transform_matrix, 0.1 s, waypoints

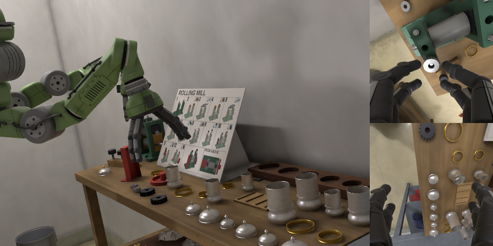R 380 -499 183, 14 -15 -98, 99 1 14, 126, tips 18 -74 147, 18 74 147, -18 74 147, -18 -74 147. L 605 200 176, -9 4 -99, -42 -91 0, 32, tips 18 24 146, 18 -24 147, -18 -24 147, -18 24 146. Base. Camera -134 -1593 430, 47 87 -16, 85 -50 -17
right matrix: 0.009 0.989 0.145 0.380 0.989 0.013 -0.149 -0.499 -0.150 0.144 -0.978 0.183; gripper: 0.126; thumb: 0.018 -0.074 0.147; index: 0.018 0.074 0.147; middle: -0.018 0.074 0.147; ring: -0.018 -0.074 0.147
left matrix: 0.901 -0.423 -0.095 0.605 -0.421 -0.906 0.044 0.200 -0.105 0.000 -0.995 0.176; gripper: 0.032; thumb: 0.018 0.024 0.146; index: 0.018 -0.024 0.147; middle: -0.018 -0.024 0.147; ring: -0.018 0.024 0.146
base: 0.000 0.000 0.000

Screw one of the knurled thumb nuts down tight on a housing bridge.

right matrix: 0.008 0.990 0.142 0.380 0.988 0.013 -0.151 -0.500 -0.152 0.142 -0.978 0.183
left matrix: 0.994 -0.004 -0.105 0.603 -0.004 -1.000 0.002 0.193 -0.105 -0.001 -0.994 0.177; gripper: 0.033; index: 0.018 -0.026 0.146; middle: -0.018 -0.024 0.146
